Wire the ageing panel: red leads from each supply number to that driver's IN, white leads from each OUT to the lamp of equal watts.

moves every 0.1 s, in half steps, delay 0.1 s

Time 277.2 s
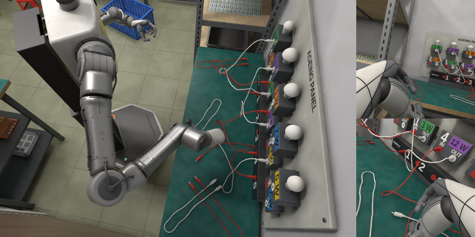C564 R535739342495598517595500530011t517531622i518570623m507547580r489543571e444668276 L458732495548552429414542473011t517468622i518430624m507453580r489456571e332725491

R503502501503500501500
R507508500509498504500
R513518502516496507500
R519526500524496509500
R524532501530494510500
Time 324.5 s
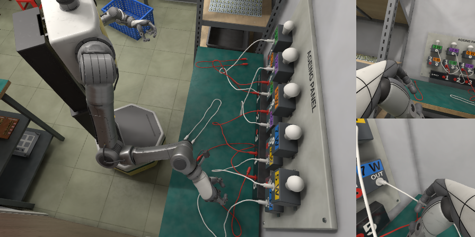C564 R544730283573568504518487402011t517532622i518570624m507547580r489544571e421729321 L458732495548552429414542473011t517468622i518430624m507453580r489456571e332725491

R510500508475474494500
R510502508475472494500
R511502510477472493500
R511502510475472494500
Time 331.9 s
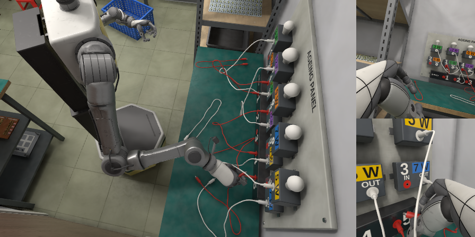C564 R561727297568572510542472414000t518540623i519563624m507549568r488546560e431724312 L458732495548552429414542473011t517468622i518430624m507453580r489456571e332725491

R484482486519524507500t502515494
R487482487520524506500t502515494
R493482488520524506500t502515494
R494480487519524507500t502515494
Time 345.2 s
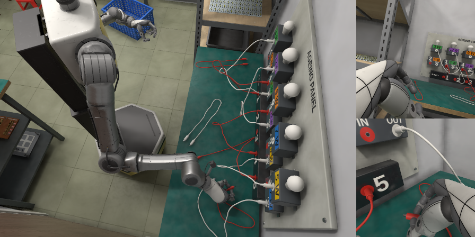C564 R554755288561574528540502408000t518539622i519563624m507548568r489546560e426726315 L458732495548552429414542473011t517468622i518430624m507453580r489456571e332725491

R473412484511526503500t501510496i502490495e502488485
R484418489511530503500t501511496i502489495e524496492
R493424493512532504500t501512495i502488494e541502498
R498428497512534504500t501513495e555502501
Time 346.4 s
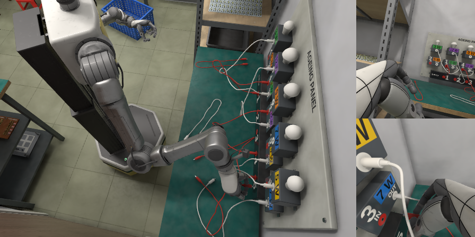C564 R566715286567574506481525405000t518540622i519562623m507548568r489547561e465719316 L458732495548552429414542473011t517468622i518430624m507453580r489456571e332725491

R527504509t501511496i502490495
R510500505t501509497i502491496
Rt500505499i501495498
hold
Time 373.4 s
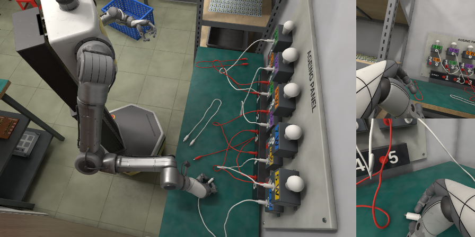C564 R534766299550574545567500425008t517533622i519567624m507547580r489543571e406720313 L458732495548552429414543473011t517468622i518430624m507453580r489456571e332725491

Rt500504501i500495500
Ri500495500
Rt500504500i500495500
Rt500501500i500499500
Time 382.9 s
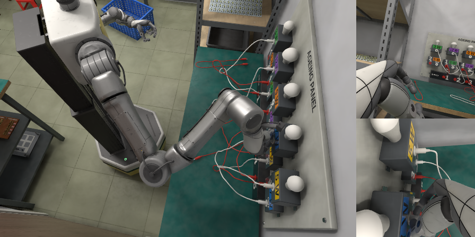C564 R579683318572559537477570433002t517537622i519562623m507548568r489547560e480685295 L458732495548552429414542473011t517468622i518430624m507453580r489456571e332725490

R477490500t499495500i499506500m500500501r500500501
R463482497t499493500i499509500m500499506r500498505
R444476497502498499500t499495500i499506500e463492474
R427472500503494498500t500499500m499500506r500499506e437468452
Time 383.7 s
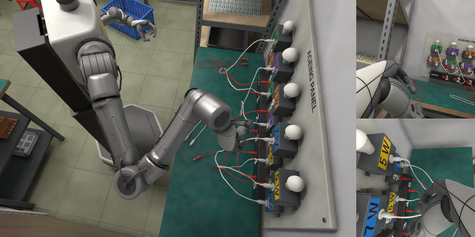C564 R552677321571554545485574434011t517532622i518570623m507547579r489544570e458682283 L458732495548552429414543473011t517468622i518430624m507453580r489456571e332725491

R437556532514478492500
R446574534514476489500m500500502
R447582535516476488500
R447584535516476488500
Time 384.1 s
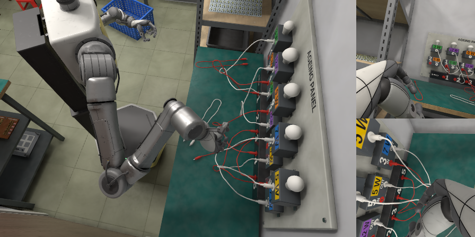C564 R540691329566543562502581442011t517532622i518570623m507547580r489543571e438701290 L458732495548552429414542473011t517468622i518430624m507453580r489456571e332725491

R448584537516476488500
R449586539516476488500
R450586538517476489500
R449586536517476489500
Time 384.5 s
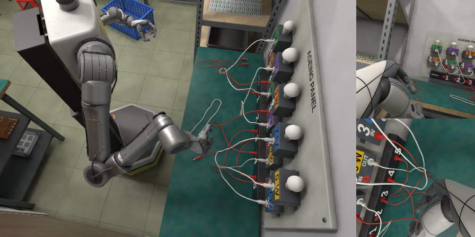C564 R529710338556528578520587454011t517532622i518570623m507547580r489543571e416715303 L458732495548552429414542473011t517468622i518430624m507453580r489456571e332725491

R449584536516476488500
R450584538516476488500
R451582539516476488500
R449576543514476489500
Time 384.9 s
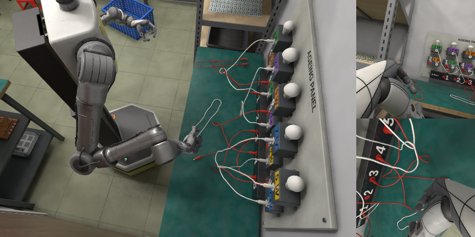C564 R519726345545515588533589468011t517532622i518570623m507547580r489543571e403719313 L458732495548552429414542473011t517468622i518430624m507453580r489456571e332725491

R445562553514476489500
R443544564514476489500
R442532573516474488500
R441526579516474488500e465502535
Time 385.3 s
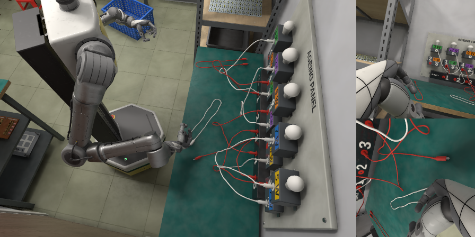C564 R506737358529500596546588486011t517532622i518570623m507547580r489543571e391720321 L458732495548552429414542473011t517468622i518430624m507453580r489456571e332725491

R441522579514476489500e469504538
R442522581514476489500e475500527
R442522581516474488500e480488498
R442522581516474488500e485488495
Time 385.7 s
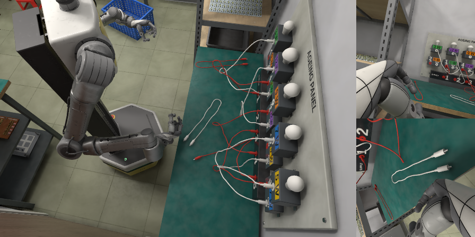C564 R491743379508485599556582508011t517532622i518570623m507547580r489543571e383719329 L458732495548552429414543473011t517468622i518430624m507453580r489456571e332725491

R439522580514474489500e490496506
R440522582514474489500e499496494
R442522581514474489500e505500492
R446522576514476489500
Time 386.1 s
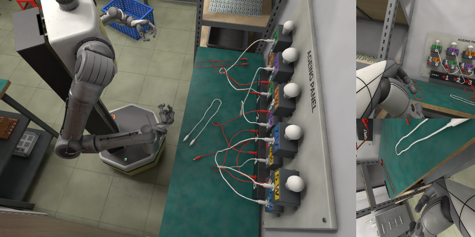C564 R479747394491475596560576525011t517532622i518570623m507547580r489543571e381718329 L458732495548552429414543473011t517468622i518430624m507453580r489456571e332725491

R456518562511480491500
R470512542506486494500
R483506522502492496500
R494502509
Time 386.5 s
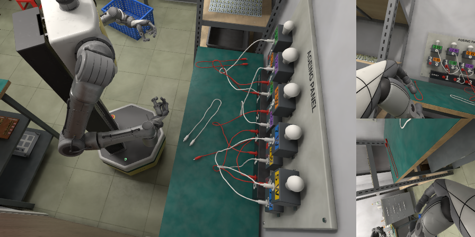C564 R469750406477468592560570539011t517532622i518570623m507547580r489543571e382720332 L458732495548552429414543473011t517468622i518430624m507453580r489456571e332725491

R498500501500498500500
hold
hold
hold
hold
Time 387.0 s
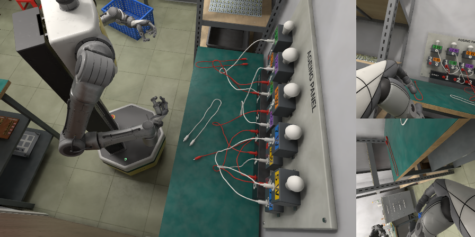C564 R469750407476468592560570539011t517532622i518570623m507547580r489543571e382721332 L458732495548552429414543473011t517468622i518430624m507453580r489456571e332725491

R503502498
hold
hold
hold
B500500498
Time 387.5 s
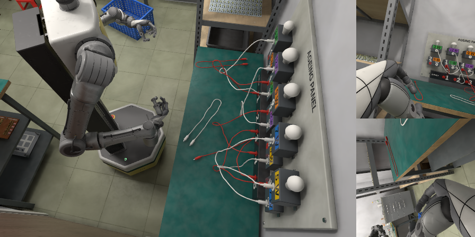C564 R469750406476468592560570539011t517532622i518570623m507547580r489543571e383721332 L458732495548552429414543473011t517468622i518430624m507453580r489456571e332725491

B500498492
B500496484
B499493476
B499491468
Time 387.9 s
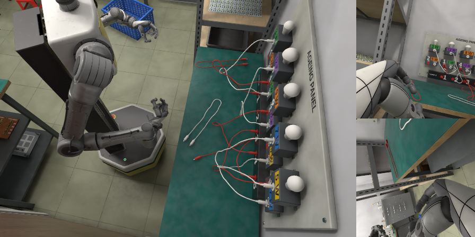C564 R469750402481468593562570537011t517532622i518570623m507547580r489543571e379721331 L462732491545552427413543476011t517468622i518430624m507453580r489456571e336725492

B499489460
B499488453
B499486446
B499484439
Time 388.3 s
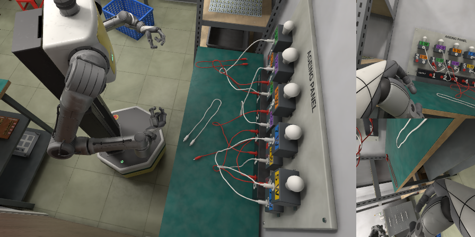C564 R468750388492468595566570529011t517532622i518570623m507547580r489543571e372721329 L471732477536552422410543487011t517468622i518430624m507453580r489456571e345725493

B499483434
B498481429
B498480426
B498480423
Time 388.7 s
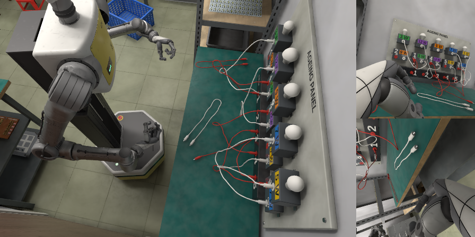C564 R463750366511468594570570515011t517532622i518570623m507547580r489543571e357721328 L484732453519552417410542506011t517468622i518430624m507453580r489456571e363725494

B498479420
B497478419
B497478419
B498479419
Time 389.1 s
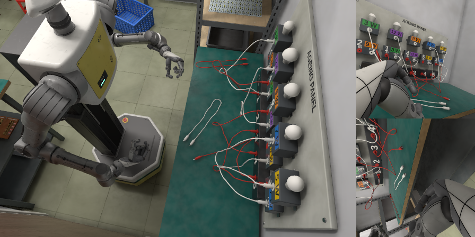C564 R448750338537468588571570495011t517532622i518570623m507547580r489543571e334721331 L492732416496552415415542530011t517468622i518430624m507453580r489456571e390725488

B498479419
B498480422
B498480425
B498481429
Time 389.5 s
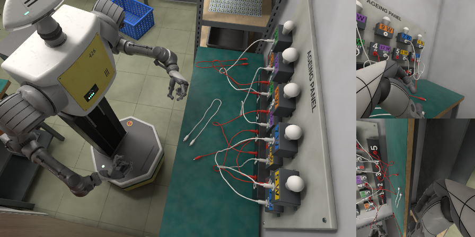C564 R430750319556468576568570478011t517532622i518570623m507547580r489543571e318721339 L492732384476552418424542550011t517468622i518430624m507453580r489456571e409725478

B498482433
B498484438
B498486445
B499487451
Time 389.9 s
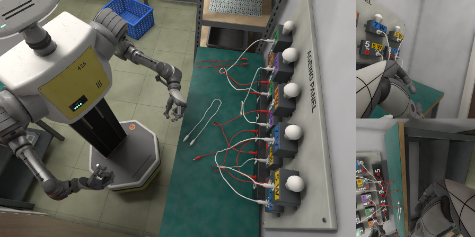C564 R414750307569468566564570467011t517532622i518570623m507547580r489543571e309721345 L486732361462552424434542562011t517468622i518430624m507453580r489456571e419725470

B500489458
B500491466
B499493474
B499495482
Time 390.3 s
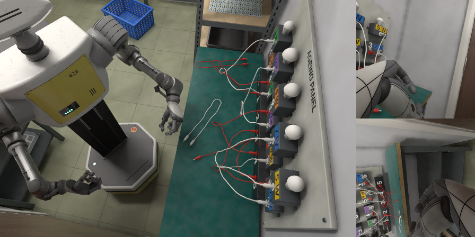C564 R403750301576468557559570460011t517532622i518570623m507547580r489543571e301721352 L480732346453552429442542569011t517468622i518430624m507453580r489456571e428725461

B500498491
hold
hold
hold
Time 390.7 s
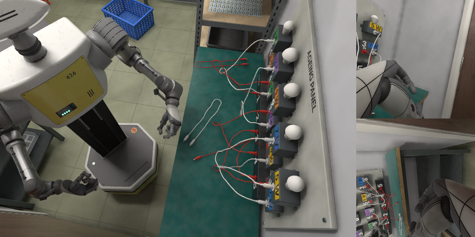C564 R400750300577468555558570458011t517532622i518570623m507547580r489543571e300721354 L479732343451552430443543571011t517468622i518430624m507453580r489456571e429725458

hold
hold
L514502496503502501500
L532506492507504500500
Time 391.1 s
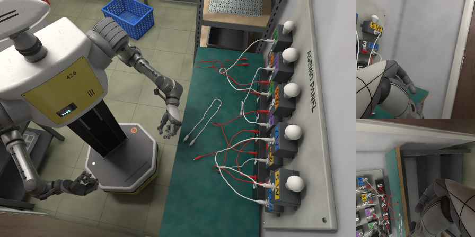C564 R400750300577468555558570458011t517532622i518570623m507547580r489543571e300721354 L479732343451552430443542571011t517468622i518430624m507453580r489456571e429725459

L560514487514506500500
L584520483522508501500
L598522480524510501500
L603524476524510501500e627496462
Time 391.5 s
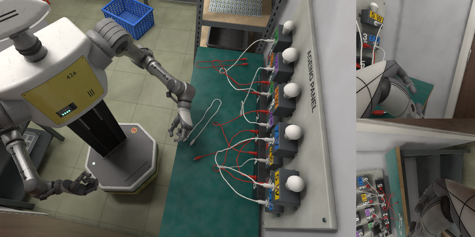C564 R400750300577468555558570458011t517532622i518570623m507547580r489543571e300721354 L493736340447560440447533578011t517468622i518430624m507453580r489456571e446727456

L603522476526508500500e623490455
L600522476526508500500e620480454
L598524477526510500500e614474448
L594528477525510499500
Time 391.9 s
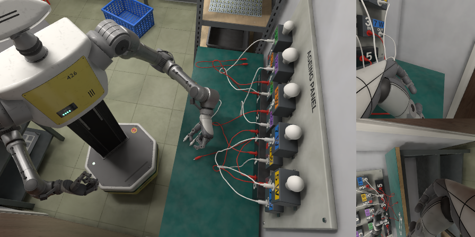C564 R400750300577468555558570458011t517532622i518570623m507547580r489543571e300721354 L519743335441569459454514588011t517468622i518430624m507453580r489456571e480723443

L571542477522508498500
L545552477519506500500
L520546483513504499500
L503532489508502497500
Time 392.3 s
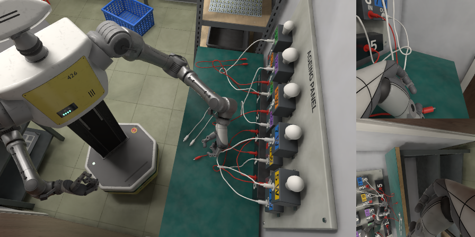C564 R401750300577469555558570458011t517532622i518570623m507547580r489543571e300721354 L530752331438573471459502591011t517468622i518430624m507453580r489456571e492720434

L495516496
hold
hold
hold
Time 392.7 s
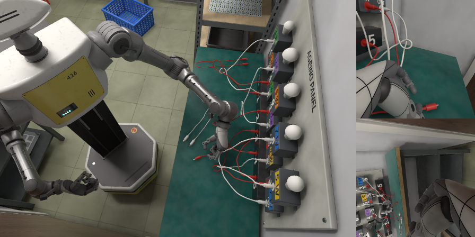C564 R401750300577468555558570458011t517532622i518570623m507547580r489543571e300721354 L530756330439574473460500592011t517468622i518430624m507453580r489456571e493720432

hold
hold
L497498502
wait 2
L498498501
hold
L496500500
L486506497
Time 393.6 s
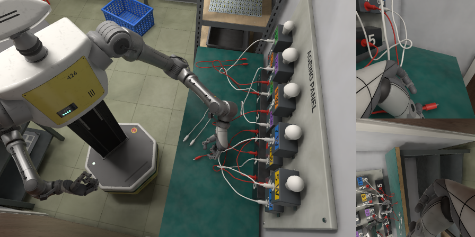C564 R401750300577468555558570458011t517532622i518570623m507547580r489543571e300721354 L530756331439574473460500591011t517468622i518430624m507453580r489456571e492720432

L473512491
L463520485
L456526482
L467530488500502500500
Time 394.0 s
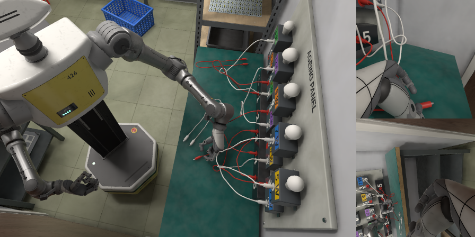C564 R401750300577468555558570458011t517532622i518570623m507547580r489543571e300721354 L525759329439574473460500591011t517468622i518430624m507453580r489456571e490722432

L482530494
L494524499
L497516499
L498508501
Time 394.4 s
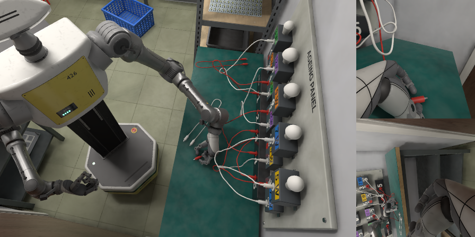C564 R400750300577468555558570458011t517532622i518570623m507547580r489543571e300721354 L521765327438574473460500592011t517468622i518430624m507453580r489456571e487724431

hold
hold
Lt500499500i500502500
Lt501496500i501505500
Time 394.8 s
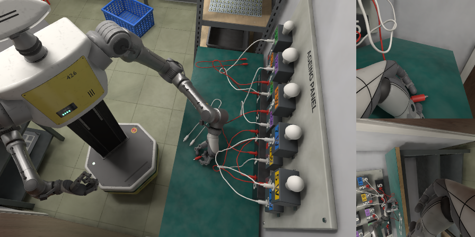C564 R400750300577468555558570458011t517532622i518570623m507547580r489543571e300721354 L521766327439574473460500592011t517468622i518430624m507453580r489456571e486725430

hold
Lt501496500i501505500
Lt500496501i500505500
Lt500496501i500505500
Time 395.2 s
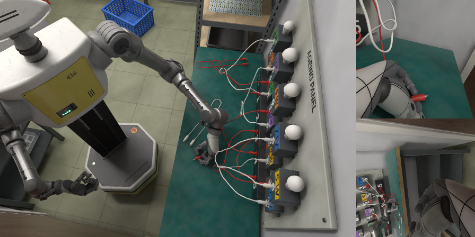C564 R400750300577468555558570458011t517532622i518570623m507547580r489543571e300721354 L521766327439574473460500592005t517465622i519435624m507453580r489456571e486725430

Lt500496500i500505500
Lt500499499i500502499
Lt500494498i501507497m500500499r500500499
Lt501489496i502511494m500500496r500500497
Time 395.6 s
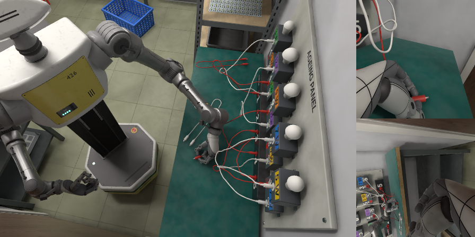C564 R400750300577468555558570458011t517532622i518570623m507547580r489543571e300721354 L521766327439574473460500592002t517463622i519438625m507453580r489456571e487725430

Lt502486495i503514493
Lt501486496m500500497r500500497
Lt501487496m500500497r500500497
Lt501487496m500500497r500500497
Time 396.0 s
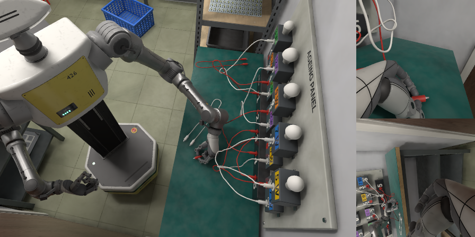C564 R400750300577468555558570458011t517532622i518570623m507547580r489543571e300721354 L521766327439574473460500592000t518462622i520440624m507453576r489456568e486725430

Lt501487496m500500497r500500497
Lt501487496m500500497r500499497
L497494499t501487496m500500497r500499497
L498484501t501487496m500500497r500499497
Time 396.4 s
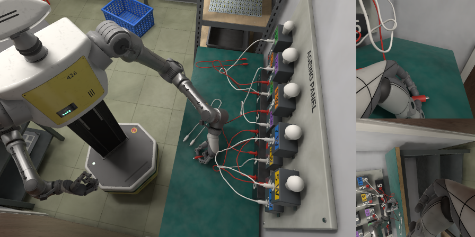C564 R400750300577468555558570458011t517532622i518570623m507547580r489543571e300721354 L521766327439574473460500592000t518462622i521440624m507453572r489456564e486725430

L500466507500498500500t501489496i501511494m500499497r500499497
L500446514499494503500t501493498i500507497
L502428527498488508500t500494498i499506497m500499498r500499499
L507420534498484513500t501493498i500507497
